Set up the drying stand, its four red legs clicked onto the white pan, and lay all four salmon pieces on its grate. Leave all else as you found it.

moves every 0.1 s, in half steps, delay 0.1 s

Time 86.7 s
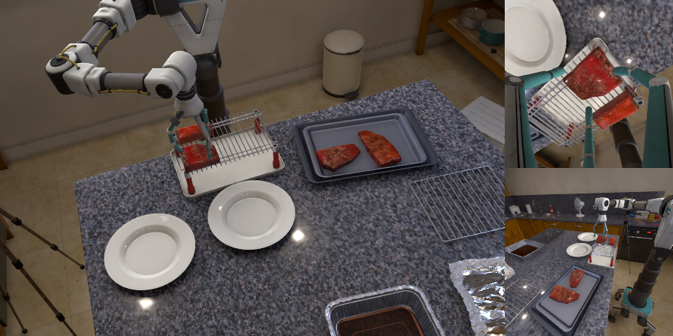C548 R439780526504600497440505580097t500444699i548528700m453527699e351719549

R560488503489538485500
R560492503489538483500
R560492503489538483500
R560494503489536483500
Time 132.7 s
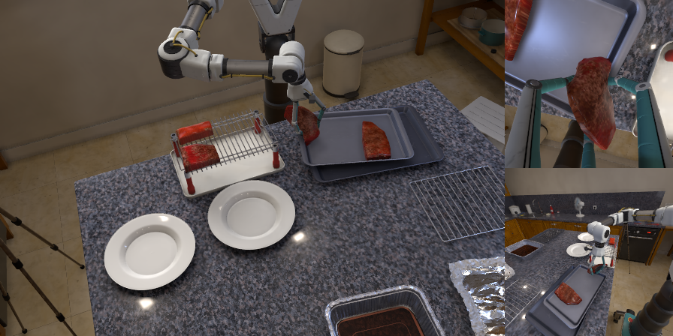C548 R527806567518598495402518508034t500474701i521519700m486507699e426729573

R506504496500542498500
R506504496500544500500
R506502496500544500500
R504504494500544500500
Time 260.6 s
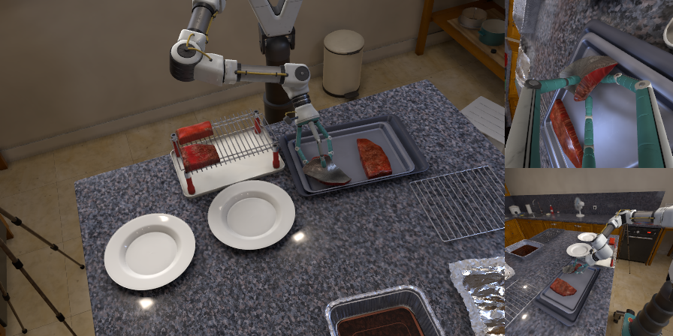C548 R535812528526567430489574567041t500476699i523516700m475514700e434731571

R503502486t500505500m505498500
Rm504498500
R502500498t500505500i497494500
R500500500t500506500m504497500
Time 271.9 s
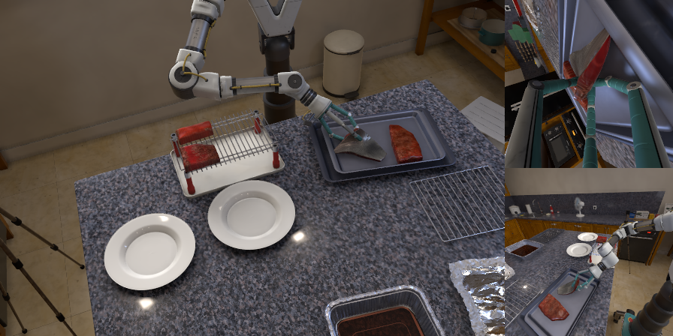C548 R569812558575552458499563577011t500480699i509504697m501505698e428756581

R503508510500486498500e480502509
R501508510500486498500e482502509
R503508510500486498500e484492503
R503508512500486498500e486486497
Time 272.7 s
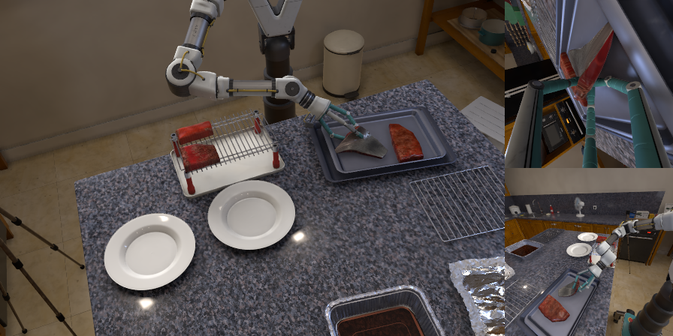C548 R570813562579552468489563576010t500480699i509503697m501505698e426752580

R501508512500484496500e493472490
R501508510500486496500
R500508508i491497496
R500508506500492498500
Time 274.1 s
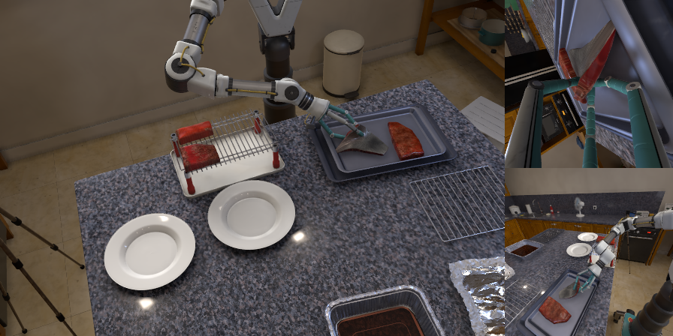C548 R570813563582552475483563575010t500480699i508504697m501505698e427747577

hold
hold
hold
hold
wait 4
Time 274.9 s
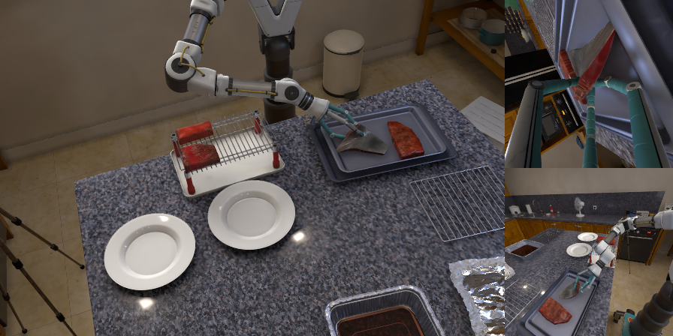C548 R570813564582552475483563575010t500480699i508504697m501505698e427746577

hold
hold
hold
hold
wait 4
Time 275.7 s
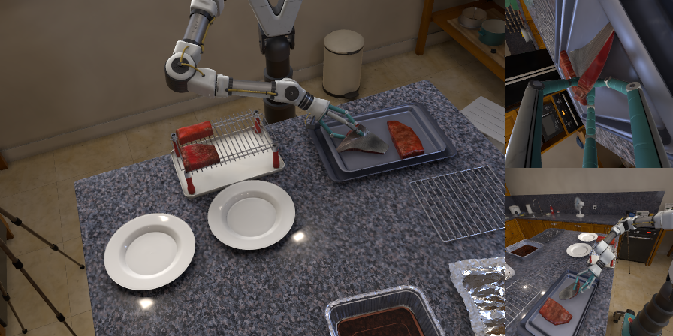C548 R570813564582552475483563575010t500480699i508504697m501505698e427746577

hold
hold
hold
hold
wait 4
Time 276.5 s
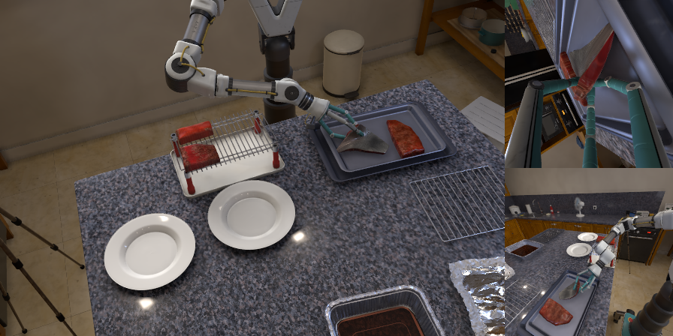C548 R570813564582552475482563575010t500480699i508504697m501505698e427746577

hold
hold
hold
hold
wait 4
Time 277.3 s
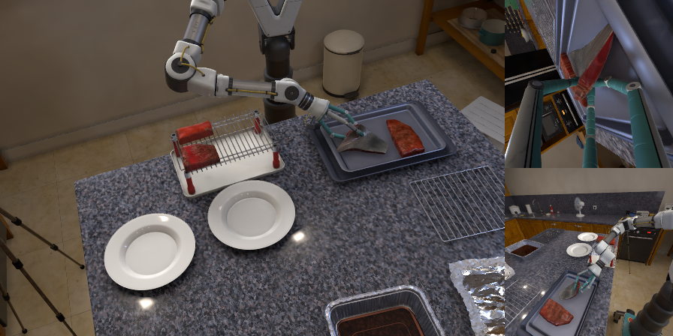C548 R570813564582552475482564575010t500480699i508504697m501505698e427746577

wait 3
R500510504500496496500t500519494i489495495m516486491
R498514506500494496500i488494495m516485491
R498516508500490498500t500520494
R498518508500490498500
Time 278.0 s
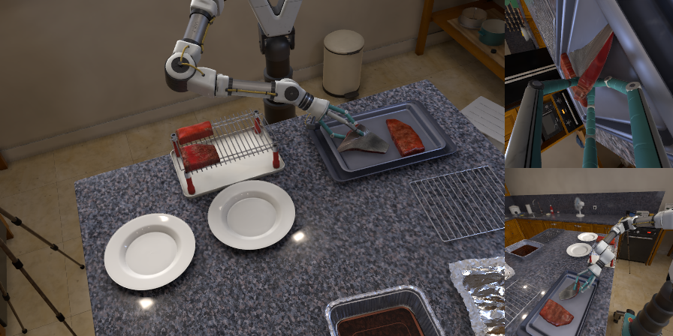C548 R570813564582552476481564575009t500480699i508503697m501504698e427745576

R500518508500488496500m517486490
R501520510502488496500
R501520510502488496500m517486490
R501520510502488496500
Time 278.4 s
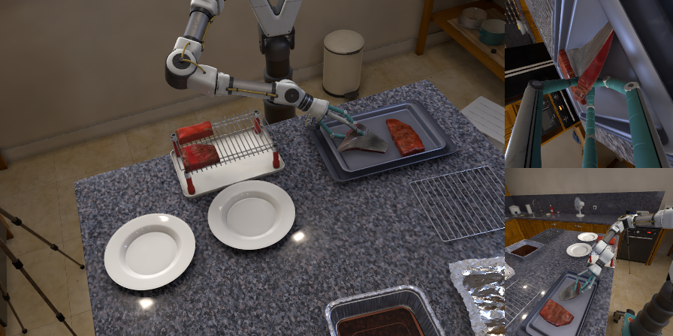C548 R570813565583553480477564574008t500480699i507501697m501504698e428741575

R499518510502488494500
R499518510502486494500i489497494
R499518510502486494500
R499518510502486494500
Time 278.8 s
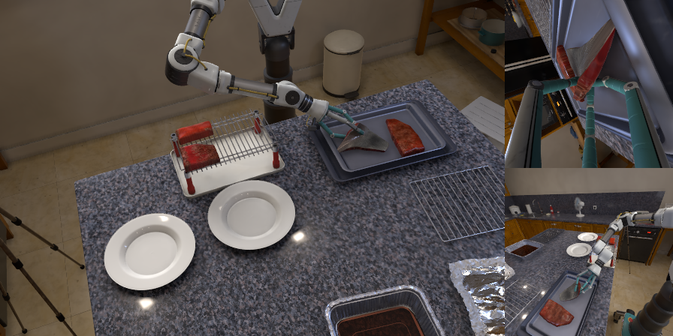C548 R570813566583553484473564572008t500480700i507500697m501503698e430736573

R499518510502486494500
R499518510502486494500
R499518510502486494500
R499518510502488494500
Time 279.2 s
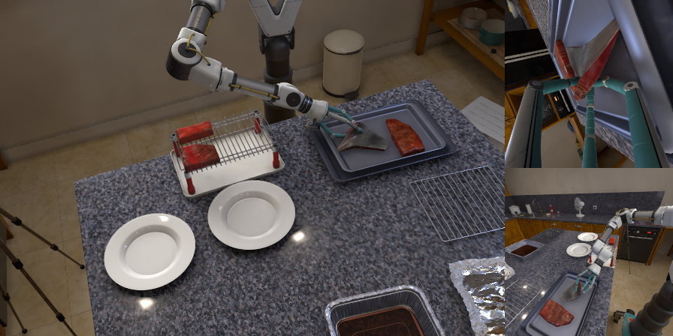C548 R570813568584553490468564570007t500480700i507500697m501503698e434728570

R499518512504486494500
R497518512504486494500
hold
hold
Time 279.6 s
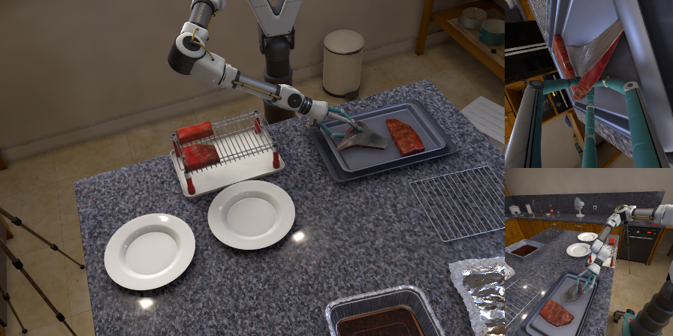C548 R570813569585553494465564569007t500480700i507500697m501503698e437723569

hold
hold
R500514500502508494500t500520494i490499495m516487491
R502510494502518494500t500519495i491499496m515488492
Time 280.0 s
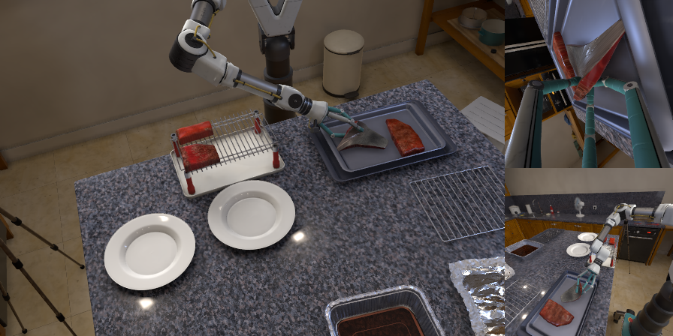C548 R570813569585553496464564568007t500480700i507500697m501503698e438721569

R501506488504528494500i492499496e430632542
R501502482502534494500t500518495i493499496m515488492e435640552
R501500478502538496500m514487492
R501498476500538498500
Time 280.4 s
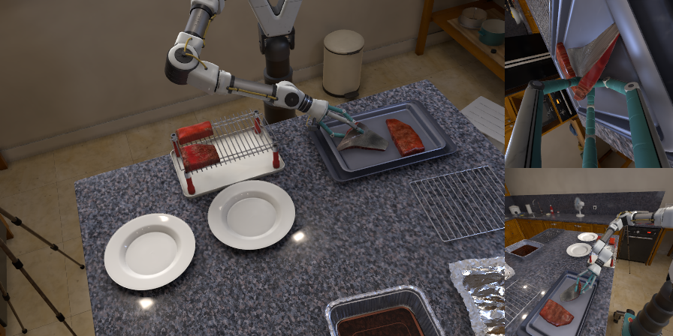C548 R570813566583552482476563574009t500480700i507503697m501505699e427744576

R497490478497532510500t500517495
R491484482493524524500i492496497m513486493
R487476487492516537500
R488472493492512542500e550442463
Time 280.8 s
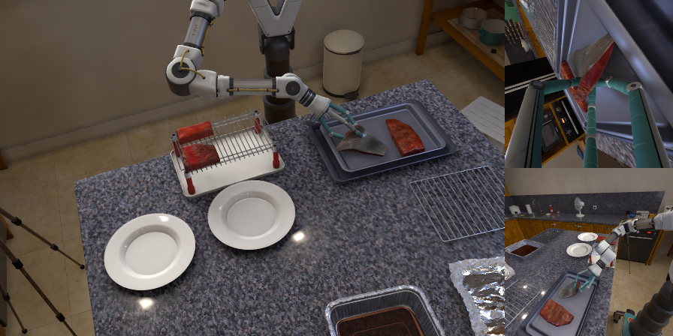C548 R569812562576557468485563576011t500481699i509505697m501507699e428751579

R488472495495510544500e560432461
R488472493495510546500i491494496
R487472489501508546500
R489470487507508546500
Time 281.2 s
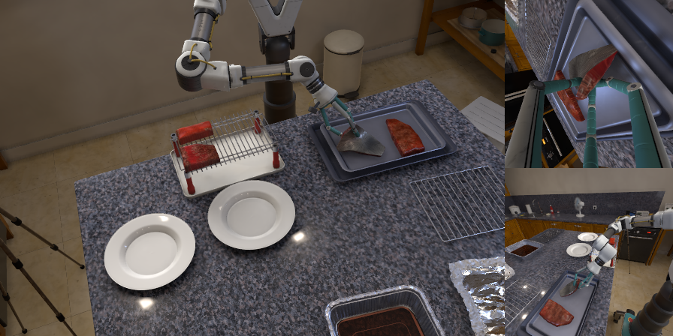C548 R565808559554574460473560575011t500482699i509507698m501507699e442738571

R491468484514506543500
R493466482520506541500
R495466480526506539500
R497466478530508534500
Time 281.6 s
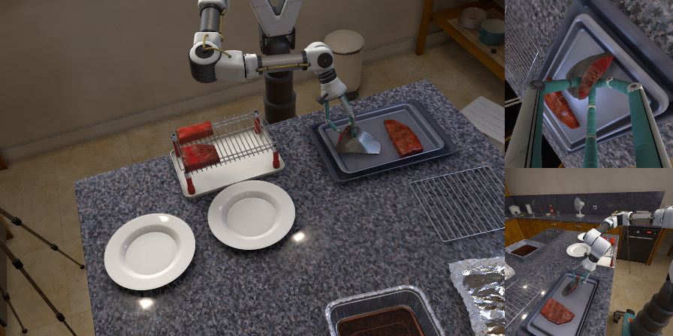C548 R562804556531589466462544581012t500482699i509507698m501507699e453729568

R494470470532510532500
R492470462532514528500
R490474457531518524500
R488478457529524520500
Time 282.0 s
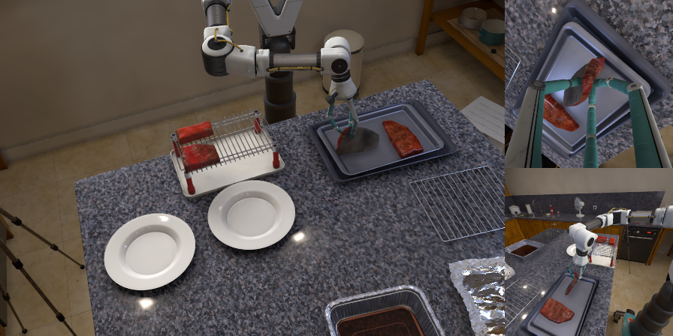C548 R559800552511598484462519590012t500482699i510506698m502506699e463725567

R486482463523532515500
R484486471517540509500
R483490481510544503500
R481494487504546502500m511486493
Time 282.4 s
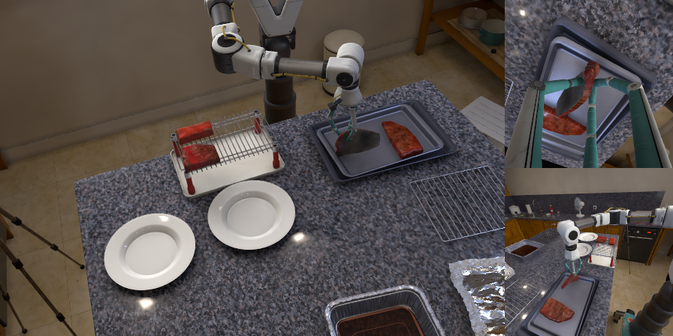C548 R556798546501600497480503598012t500482699i510506698m502506699e468724568

R481496491502546502500
R481496491502546502500
R483496491502544502500
R485498491500540500500
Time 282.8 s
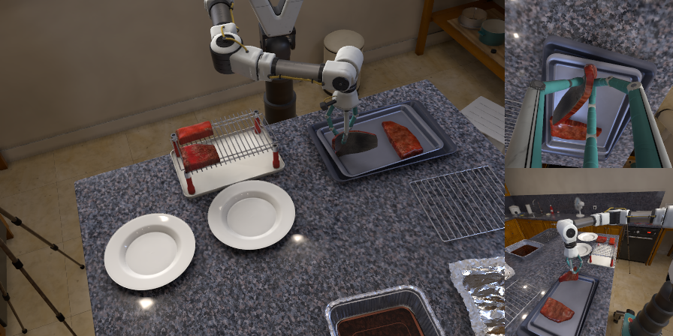C548 R553797544500600499504501600012t500482699i511506698m502506699e466724568

R488498493500532500500
R492498494500524500500
hold
hold
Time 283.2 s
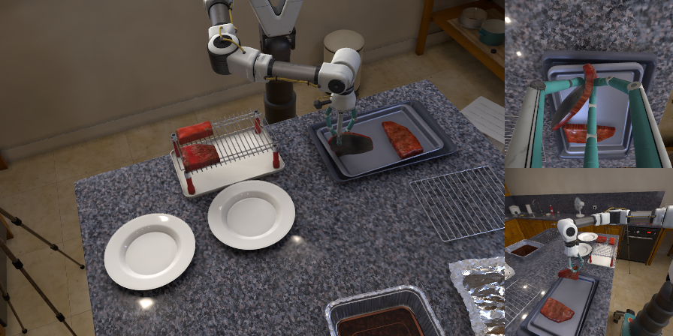C548 R551797543501600501526499596012t500482699i511505698m504507698e465725567

Rt500514496
hold
hold
Rt500515495
hold
hold
hold
hold
hold
hold
hold
hold
R500496502
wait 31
R498498502500512500500
R494498500500524500500
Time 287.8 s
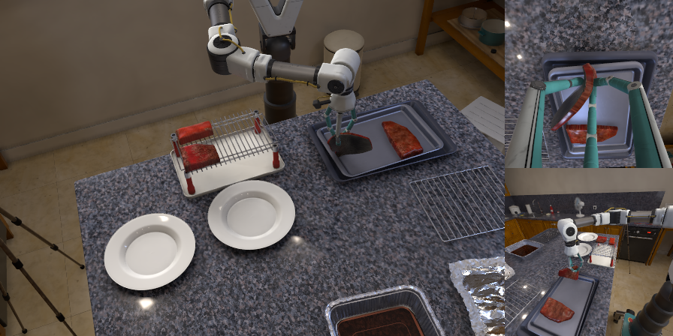C548 R550797543500600501528499596012t500482700i511505698m504507698e464725567

R492500500500536500500
R490498499500542500500
R488500501500544502500
R488500501500546502500
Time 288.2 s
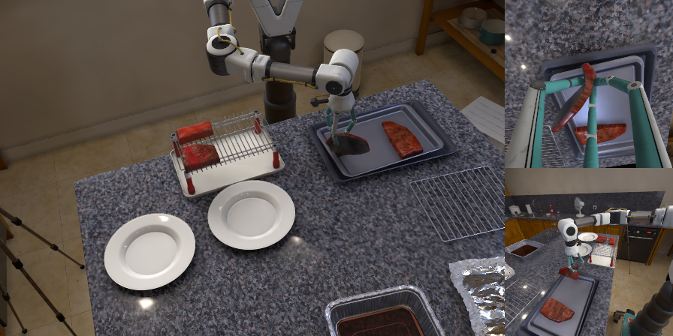C548 R549797542501600501545498589012t500482700i512505698m504507698e463725567

R488500501502546500500
R490500501502546500500
R488500503502546500500
R488500505502546502500
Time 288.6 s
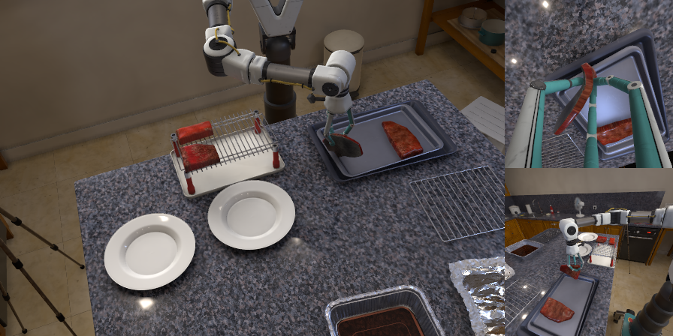C548 R547798542502600503570497571013t500482700i512505698m505507698e461726567

R488500505502546502500
R490502507504546502500
R490502507504546502500
R490502507504546502500
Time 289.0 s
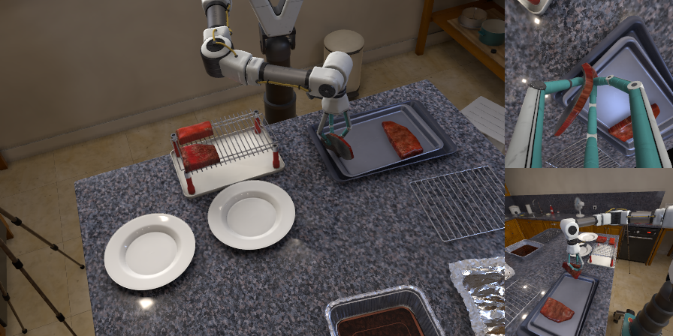C548 R546798543502600504586496552013t500483700i512505698m505507698e459727567

R488502509504546502500
R486504509506546502500
R482508509508542502500
R476512509510534499500
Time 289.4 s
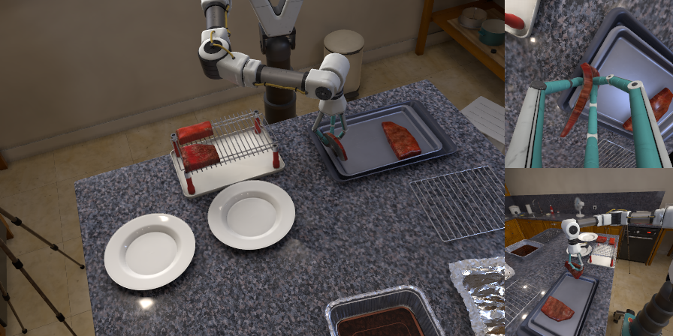C548 R544799544503600506597496526014t500483700i513505698m506507697e457728568

R471518510512526497500
R467524510512518495500
R464528508514514491500
R466532506515510489500
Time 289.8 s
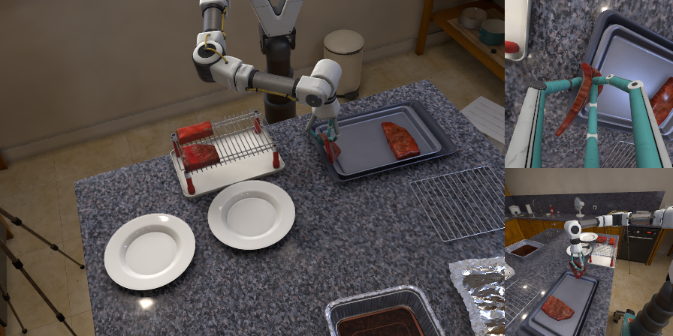C548 R539802545507599513599492507015t500483700i514505698m507507696e450733569

R470530504513508489500
R476528501511504489500
R484518503508502494500
R490512503
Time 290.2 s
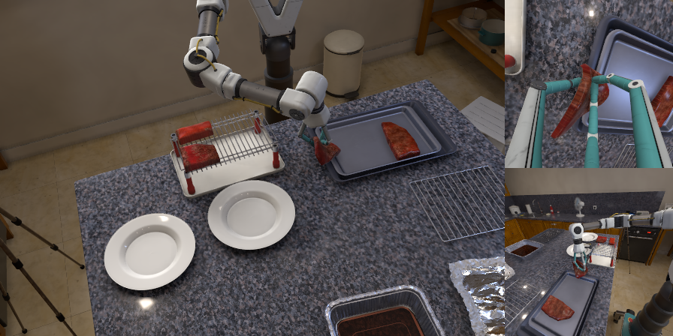C548 R535806546516597521599484501016t500484699i516504698m509507695e443738571

hold
hold
hold
hold
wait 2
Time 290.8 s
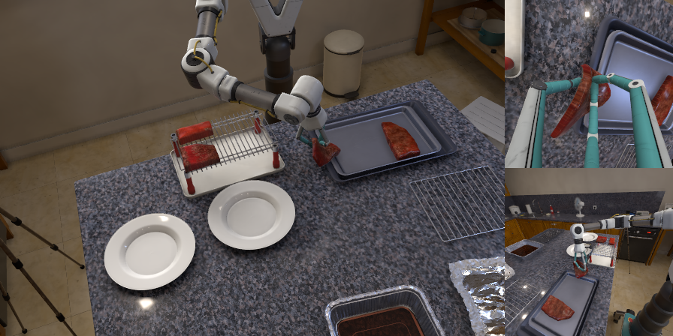C548 R535807546517596522598483500016t500484699i516504698m509507695e443739571

R496506502m506490497
R496510500t500507497i489499497m500494499
R494510496t500492499i503507500m480505503
R494512494t500478500i515514501m462515504
R496510494t500476500i520514502m458517505
R500508494t500481500m458510503
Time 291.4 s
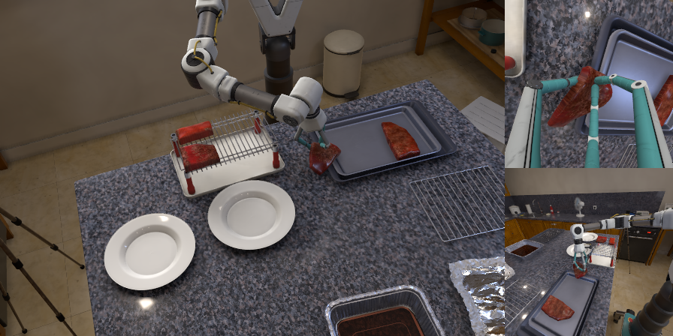C548 R534808545516596522599483500029t500473699i520511698m498513696e443739571

R502506494t500492500m467507501
R502508494t500499500m472503501
R500508494t500503500m476503501
R500508494m478502502
